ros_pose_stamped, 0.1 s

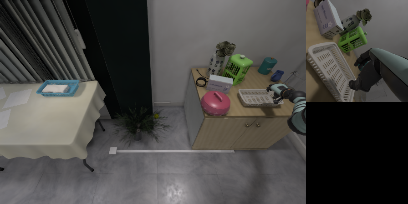R 529 -373 165, 35 -39 -85, 93 20 30, 46, tips 15 17 124, 23 77 126, 5 77 125, -14 78 122, -35 78 110. Base. Camera -198 464 895, 67 3 -74, 1 -100 -3
pose: {position: {x: 0.5292, y: -0.3732, z: 0.1651}, orientation: {x: 0.632, y: 0.725, z: -0.032, w: 0.272}}
gripper: {position: 0.0458}
thumb: {thumb_x: 0.0153, thumb_y: 0.0165, thumb_z: 0.1244}
index: {index_x: 0.0232, index_y: 0.0771, index_z: 0.1257}
middle: {middle_x: 0.0050, middle_y: 0.0774, middle_z: 0.1253}
ring: {ring_x: -0.0135, ring_y: 0.0777, ring_z: 0.1218}
little: {little_x: -0.0345, little_y: 0.0778, little_z: 0.1098}
base: {forward: 0.0000, left: 0.0000, turn_left: 0.000}

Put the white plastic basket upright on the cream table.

pose: {position: {x: 0.5292, y: -0.3732, z: 0.1461}, orientation: {x: 0.632, y: 0.726, z: -0.033, w: 0.271}}
gripper: {position: 0.0452}
thumb: {thumb_x: 0.0153, thumb_y: 0.0168, thumb_z: 0.1244}
index: {index_x: 0.0231, index_y: 0.0773, index_z: 0.1258}
middle: {middle_x: 0.0050, middle_y: 0.0775, middle_z: 0.1253}
ring: {ring_x: -0.0139, ring_y: 0.0775, ring_z: 0.1218}
